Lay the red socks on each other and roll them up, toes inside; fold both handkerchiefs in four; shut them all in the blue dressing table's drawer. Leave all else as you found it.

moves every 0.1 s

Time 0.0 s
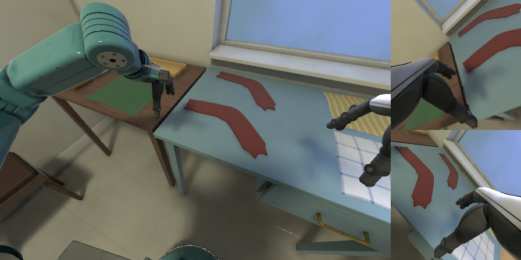C549 R567550286500600500521500598096t515488623i521606624m504606625e609482208 L473565336500600500479500402096t515512623i521394624m504394625e399541303 E513549

hold
E491504
E471512
E451520
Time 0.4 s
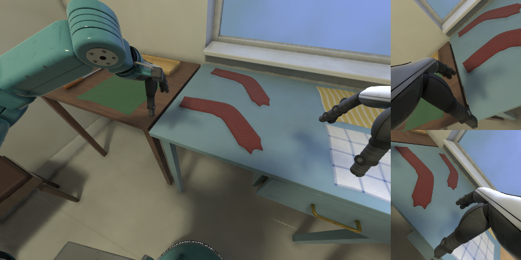C550 R563550291500600500515500599096t515488623i521606624m504606625e610482216 L466564335500600500485500401096t515512623i521394624m504394625e394541297 E509551

E447521
E462515
hold
hold
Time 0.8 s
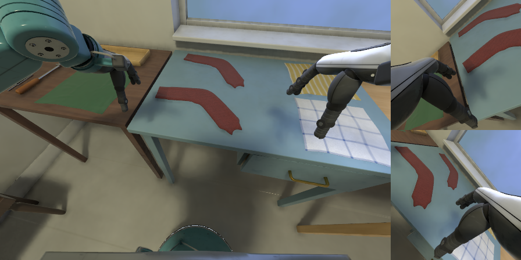C554 R553549301500600500499500600096t515488623i521606624m504606625e611481235 L450563329500600500501500400096t515512623i521394624m504394625e385539280 E500554

hold
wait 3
R500499500 L500499500
R500493499e503497500 L500493499e507510502
R500486499e504492501 L500486499e513517502
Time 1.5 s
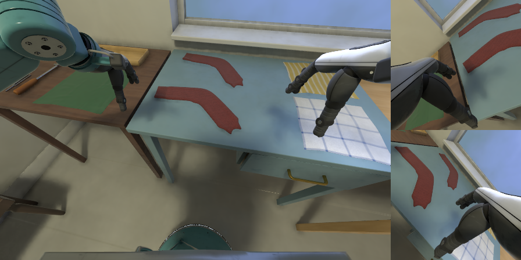C554 R553548302500600500498500600096t515488623i521606624m504606625e611481235 L449562329500600500501500400096t515512623i521394624m504394625e386541280 E500554

R500484499e503487501 L500484499e516517501
R500490500e501489502 L500490501e517517501
R500497502e501496503 L500498502e514518502
Le508512502
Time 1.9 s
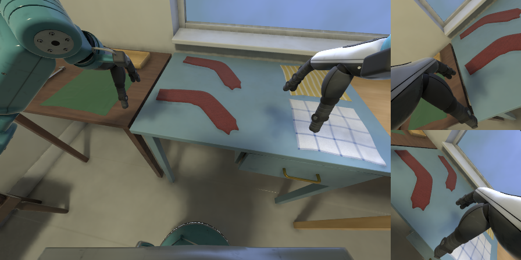C554 R553549305500600500498500600096t515488623i521606624m504606625e612482240 L449563332501600500501500400096t515512623i521394624m504394625e392554284 E500554

hold
hold
hold
hold
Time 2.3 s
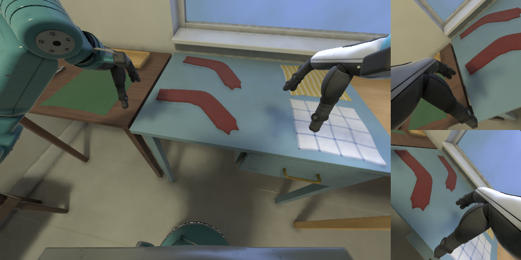C554 R553549305500600500498500600096t515488623i521606624m504606625e612482239 L449563332500600500501500400096t515512623i521394624m504394625e393555284 E500554

B504502494
B511507481
B521512465
B530517451
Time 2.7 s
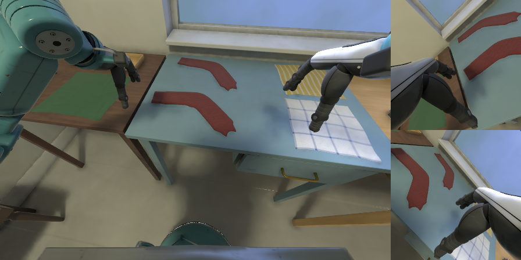C554 R553549305500600500498500600096t515488623i521606624m504606625e612482240 L449563332500600500501500400096t515512623i521394624m504394625e393555285 E500554

B536520441
B540522434
B543523431
B542523431
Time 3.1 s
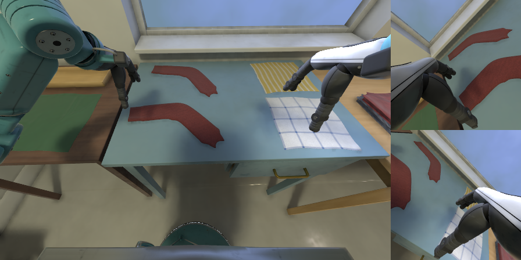C554 R553549305500600500498500600096t515488623i521606624m504606625e612483239 L449563332500600500501500400096t515512623i521394624m504394625e393555284 E500554

B539521436
B534519445
B527515456
B518510469
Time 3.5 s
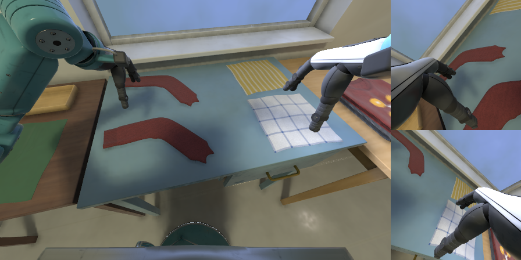C554 R553549305500600500498500600096t515488623i521606624m504606625e612482239 L449564332500600500501500400096t515512623i521394624m504394625e393555284 E500554

B508505485
hold
hold
hold
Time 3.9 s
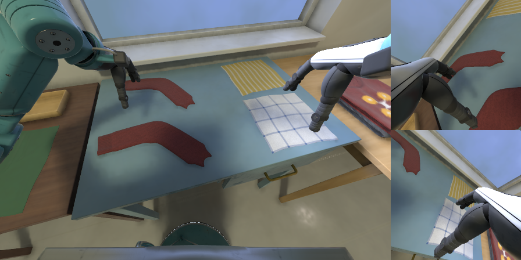C554 R553549305500600500498500600096t515488623i521606624m504606625e612482240 L449563332500600500501500400096t515512623i521394624m504394625e393555284 E500554

hold
hold
hold
hold
R500500500499501502500
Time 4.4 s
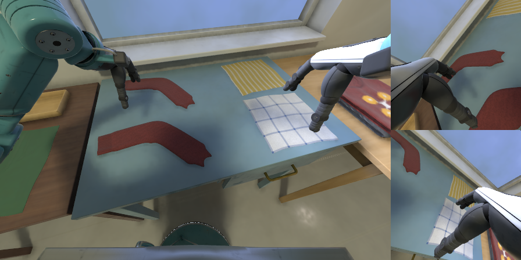C554 R553549305500600500498500600096t515488623i521606624m504606625e612482239 L449563332500600500501500400096t515512623i521394624m504394625e393555284 E500554

R499500499498504505500
R497500498497507510500
R496499498495510516500e508508495
R495498497493513521500e510511493
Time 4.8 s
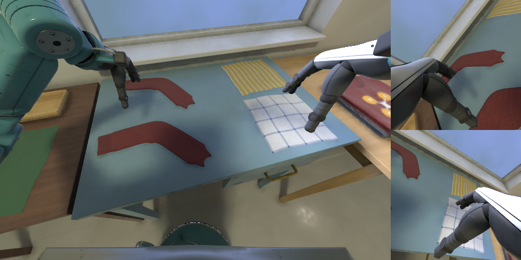C554 R551549304482598495509507599096t515488623i521606624m504606625e614485238 L449563332500600500501500400096t515512623i521394624m504394625e393555284 E500554

R493496497491516526500e513514492
R490494498489519531500e515518492
R489489500487522535500e516522492
R488485502484525540500e518526493
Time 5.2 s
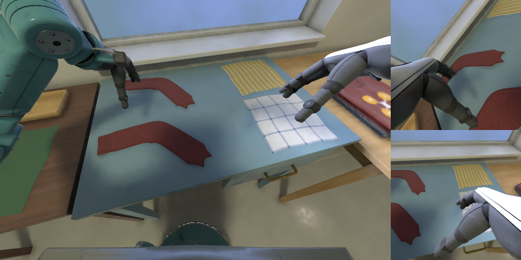C554 R545544303438578491528533590096t515488623i521606624m504606625e620492235 L449563332500600500501500400096t515512623i521394624m504394625e393555284 E500554

R489479505481526545500e519530493
R491473509478527549500e518533494
R495469514474527552500e517537496
R501466518469526556500e516541498
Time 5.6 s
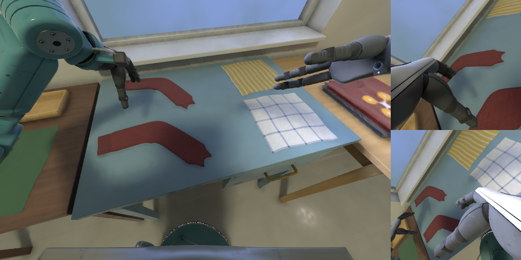C554 R540530308401516506517579559096t515488623i521606624m504606625e628505233 L449563332500600500501500400096t515512623i521394624m504394625e393555284 E500554

R508464523465525559500e515545501
R515466527461523561500e512546504
R522472532457520563500
R526481537452515565500
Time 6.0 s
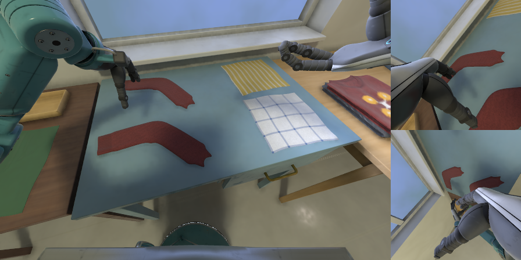C554 R548515321428451549448585509096t515488623i521606624m504606625e633524234 L449563332500600500501500400096t515512623i521394624m504394625e393555284 E500554

R527492541449510567500e501553518
R526506545446506567500e496551522
R519519548443501567500e491550527
R508533550441496566500e485550533
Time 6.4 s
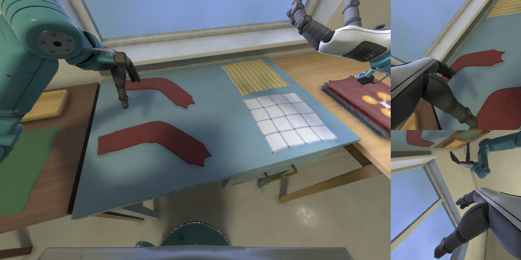C554 R559519343478467592403496476096t515488623i521606624m504606625e632546243 L449564332500600500501500400096t515512623i521394624m504394625e393555284 E500554

R491543551440493564500e479547538
R473551547439491560500
R453556541439488553500
R435556531440486545500
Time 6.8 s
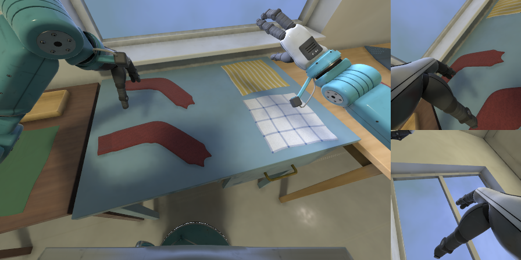C554 R544544361465533588444418508096t515488623i521606624m504606625e621564260 L449564332500600500501500400096t515512623i521394624m504394625e393555284 E500554

R420551518442484537500
R409545502443482529500
R403539488445481521500
R405532476449481513500
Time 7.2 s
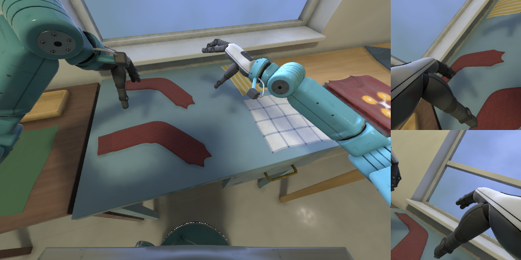C554 R505563358430564530465431564096t515488623i521606624m504606625e602569280 L449564332500600500501500400096t515512623i521394624m504394625e393555284 E500554

R413527470456483503500e451495538
R427523470466485492500
R446519477478488483500
R466515488490490478500e460480523
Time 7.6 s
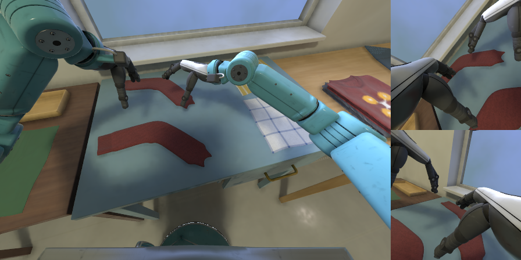C554 R477573344439578486444470577096t515488623i521606624m504606625e582565294 L449563332500600500501500400096t515512623i521394624m504394625e393555284 E500554

R484512500500493475500e466481518
R497509509506495474500e471482514
R506505514509496475500e476483511
R511501516509497477500e480484508
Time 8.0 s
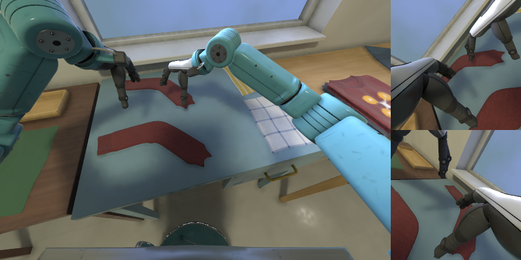C554 R478577348471595489431487571096t515488623i521606624m504606625e569557300 L449563332500600500501500400096t515512623i521394624m504394625e393555284 E500554

R513499515508497480500e483486506
R513498514507498483500e486488505
R511497511506499485500e488489504
R509497508504499489500e491492503
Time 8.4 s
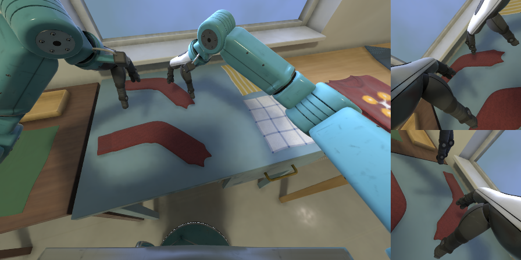C554 R484576354495600498427497568096t515488623i521606624m504606625e563552302 L449563332500600500501500400096t515512623i521394624m504394625e393555284 E500554

R506498505503499492500e494495502
R504499503
R502499501
hold
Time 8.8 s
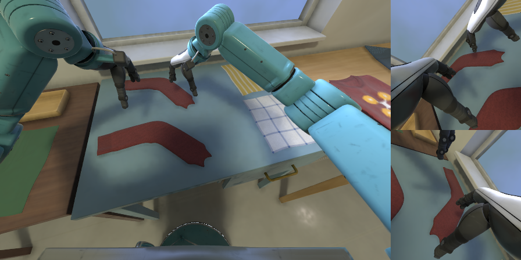C554 R485576355500600500426500568096t515488623i521606624m504606625e561551303 L449563332500600500501500400096t515512623i521394624m504394625e393555284 E500554

R500500500
hold
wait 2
R499504503t500503501i500497501m500497500 L494504509t500497501i500503501m500503500e494496496
R499507506500500499500t500508501i500492501m500491500 L489508518t500492501i500508501m500509500e489492493
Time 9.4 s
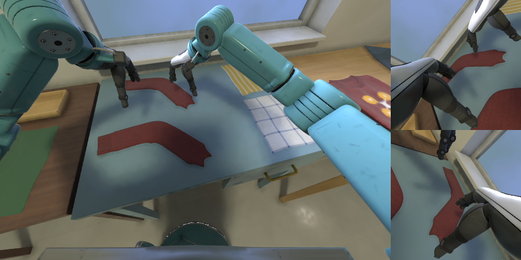C554 R485577356500600500426500568096t515489623i521604625m504605625e561551303 L448564335500600500501500400096t515511623i521396625m504395625e392554284 E500554

R498509507t500512501i500489501m500488500 L485510524t500488501i500511501m500512500e490495493
R498510507t500511500i500488500m500488500 L485510524t500488500i500512500m500512500
R498511508t500511500i500489500m500488500 L485511524t500489500i500511500m500512500
R498511508t500512500i500489500m500488500 L484511525t500488500i500511500m500512500
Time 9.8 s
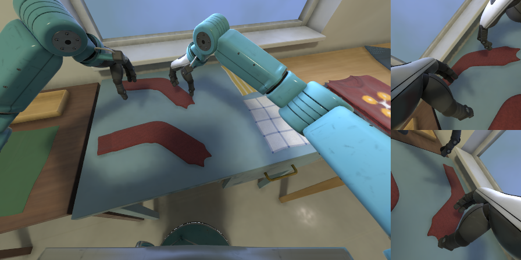C554 R484581359500600500426500568070t515504624i521589626m504589625e559552303 L442569345500600499501499400070t515496624i521411626m504411625e389554282 E500554

R498511508t500513500i500488500m500488500 L484511526t500486500i500512500m500512500
R498511508t500512500i500489500m500488500 L484511527t500488500i500511500m500512500
R498511507t500503500i500498500m500499500 L484511527t500496500i500502500m500501500
R498512507t501513499i500493499m500496499 L483512528t501487498i500508499m500504499
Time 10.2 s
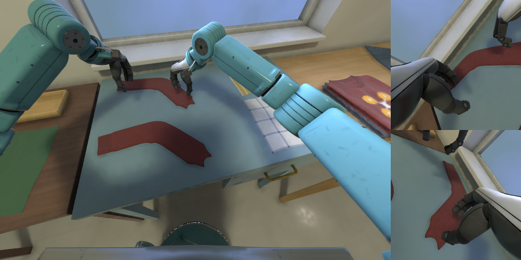C554 R483586362500600500426500568049t515515624i521579626m504579625e556553302 L435574356500600499501499400048t515484624i521421626m504421625e390555282 E500554

R499512506t500501500i500497500m500497500 L482512528t500499500i500503500m500503500
R499513506t500499500i500499500m500499500 L482512529t500495499i500506499
R499512505t500508498i500493499m500495499 L482512530t500487498i500511498m500508499
R499512504t499500500i500499500m500499500 L482513531501501500500t499502500i500499500m500501500
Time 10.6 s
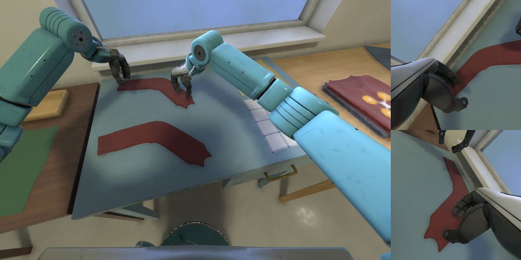C554 R483591365500600500426500568038t516521624i521573625m504575625e554554302 L427579368500600499501499400029t516474623i521431624m504427625e392555284 E500554

R499512504i500501500 L480514531m500499500
R499512503t500496501i500503501 L480514532
R499512503 L480514532t500504501
R499511503t500499500 L481515532
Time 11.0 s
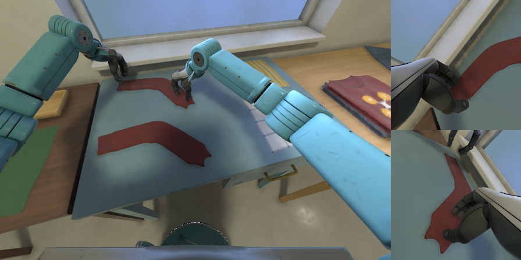C554 R482596366500600500426500568041t515519624i521575626m504575625e552556301 L418585381500600499500499400042t515482624i521425625m504425625e398554288 E500554

R499510502 L484519528
R499509502 L488524523
R500508502 L493528516
R500507502 L496528511
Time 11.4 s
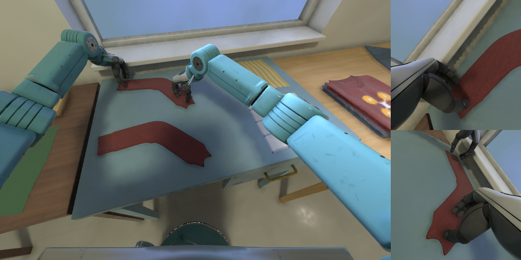C554 R482599367500600500426500568042t515518624i521574626m504575625e551558301 L414595390500600500500500400042t515482625i521425625m504425625e407552294 E500554

R500506501 L498524507
R500508502i500501500 L498519506
L500511504
Ri500503500
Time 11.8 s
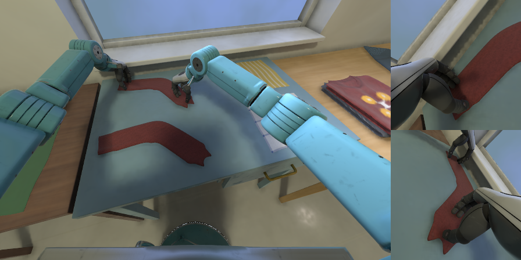C554 R482600368500600501426499567041t515518624i521573625m504575625e550558301 L413600392500600501500501400042t514483625i521426625m504427625e411553296 E500554

Lm500497501
Ri500504500m500501501 Lt501498500
Li500498501m500496501
Rt500502501i500501501m500499501 Lt501496500i500500501m500500501
Rt500505500i500497500m500495500 Lt501494500i500504501m500504501
R501508501i500496500 Li500505500m500505500
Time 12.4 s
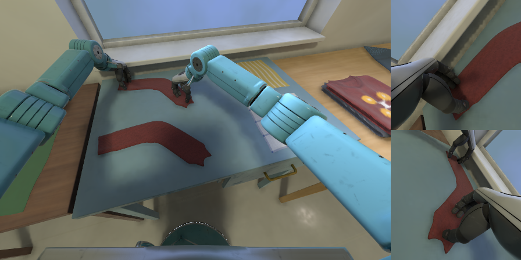C554 R482600368500600501426499568040t515518625i521574625m504574625e550558301 L413600392500600501500501400039t515482625i521427626m504428625e411553296 E500554

Rt500506500i500495500m500495500 Lt501494500i500506500m500505500
Rm500495500 Lt500495500i500507500m500505500
Rt500505500i500496500m500495500 Lt500495500i500506500m500505500
Rt500506500i500495500m500495500 Lt500494500i500507500m500505500
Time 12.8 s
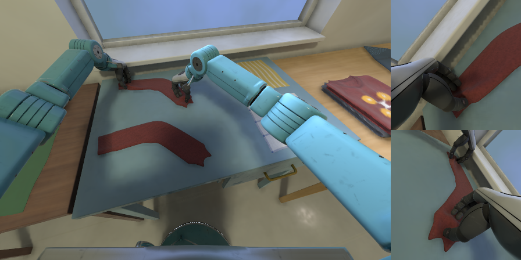C554 R482600368500600501426499567032t515522625i521570625m504568625e550558301 L413600392500600501500501400028t515477625i521434626m504434625e411553296 E500554

Ri500495500m500495500 Lt501494500i500507500m500505500
Rt500506500i500496500m500495500 Lt501494500i500507500m500505500
Rt500506500i500495500m500495500 Lt501493499i500508499m500505500
Rt500507499i500495500m500495500 Lt500494499i500508499m500505500
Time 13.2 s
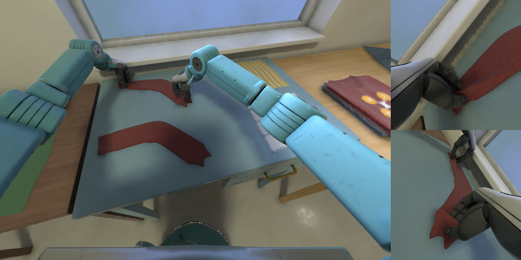C554 R482600368500600501426500567023t515525625i521564625m504563625e550557301 L413600392500600501500501400016t515472625i521441626m504441625e411553296 E500554

Rt500507499m500495500 Lt500494500i500507500m500505500
Rt500502499i500495500m500495500 Li500505500m500505500
Ri500495500m500495500 Lt500496500i500506499m500505500
Rm500495500 Lt500494499i500506498m500505500
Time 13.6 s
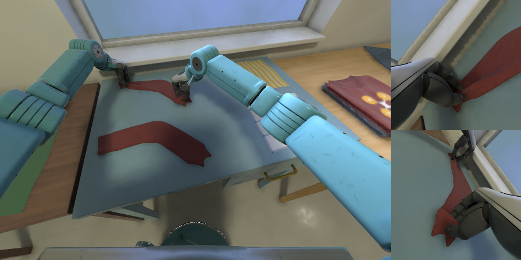C554 R482600368500600501426499567014t515529624i521558625m504558625e550558301 L413600392500600501500501400004t515467625i521449626m504447625e411553296 E500554

Ri500495500m500495500 Lt500493500m500505500
R502508500499501499500i500496500m500495500 Lt500498499m500505500
Ri500496500m500495500 Lt500494498i500502499m500501499
Ri500495500m500495500 Lt502481494i499510496m500505497
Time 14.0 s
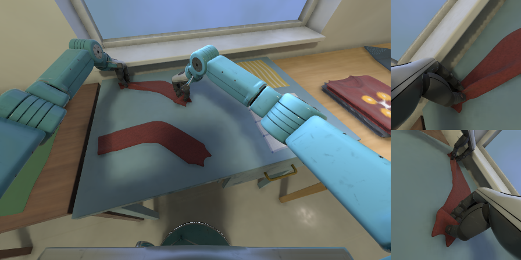C554 R481600368500600501427499568008t514529624i521553625m504552625e550558301 L413600392500600501500501400001t515467625i521451625m504451625e411553296 E500554

Rm500495500 Lt503470488i498517492m501508495
Ri501496499m500495500 Lt504466485i497520490m501511494
Rt501509499i500495498m500498499
Rt503521494i499489495m500495497
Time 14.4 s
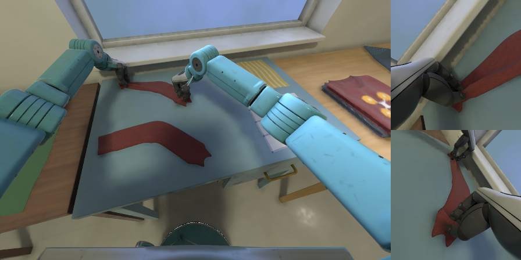C554 R482600368500600501427499568002t514530624i521547624m504547625e550558301 L413600392500600501500501400000t516465625i521451625m507450625e411553296 E500554

Rt504531489i498484492m501492495 Lm498510495
Rt504530488i498483491m501491495
R501503499i498482491m500491495 L500502498
R501498497 L500495495
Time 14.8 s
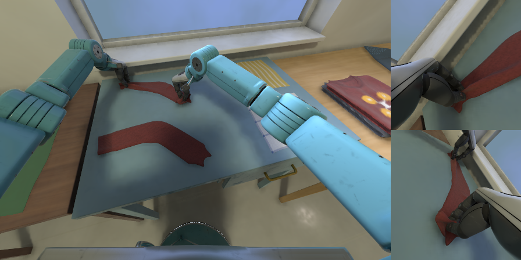C554 R482600367500600500427500568000t515534624i521547624m508547625e550558301 L413599392500600501500501400000t516465625i521451625m507450625e411553296 E500554

R501491495t504530487i498481490m497490495 L500485493
R501483494 L501475491
R502479493i498481490m498489495 L502471487500499500500
R502478492 L504471483499499500500
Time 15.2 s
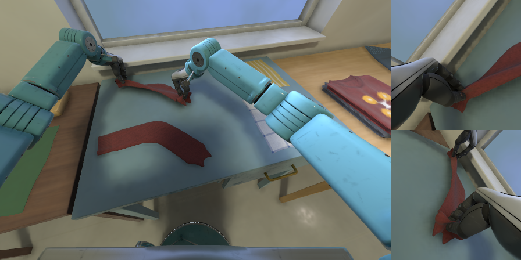C554 R482594365500600500427500568000t515533624i521547624m507547625e553556301 L414591388500600501501501400000t516465625i521451625m506450625e404553292 E500554

R503477489500498500500t504531487 L507474476499497500500
R505476486500497500500i497480490m499490494 L510478468499495500500
R510477482499495500500 L513483461498494500500e475504483
R513478479499494500500t504532486e523494501 L515485458498493499500e477502483
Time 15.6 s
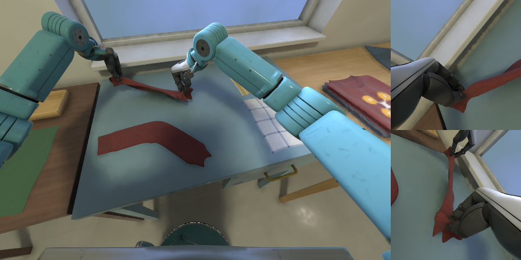C554 R485584359500600501424500565000t515534624i521546624m505545625e559554302 L418581375499600500507500400000t516465625i521451625m506450625e395554286 E500554

R515480476499492500500 L515486456498492499500
R517480473500491500500 L516484455498492499500
R519480471499490500500 L517484454497492500500
R519480471499490500500 L517484454497492500500
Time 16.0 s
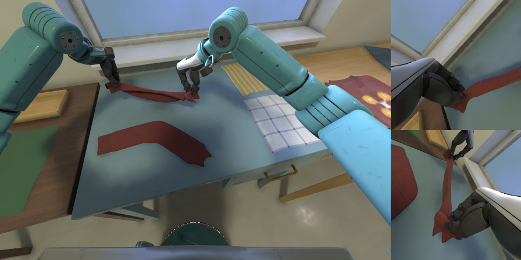C554 R492575348500600501417500555000t515534624i521546624m505545625e570553301 L425574357500600498518498402000t515465625i521452625m506450625e388555280 E500554

R513486480499493500500 L511489467498494500500
R506495491 L504496485
hold
hold
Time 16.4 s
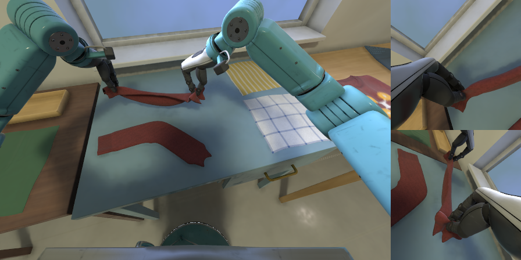C554 R496571343500600500414500550000t515534624i521546624m505545625e574553300 L427572348500600497523497403000t515465625i521452625m506450625e387555279 E500554

hold
L501500500
hold
L501500500
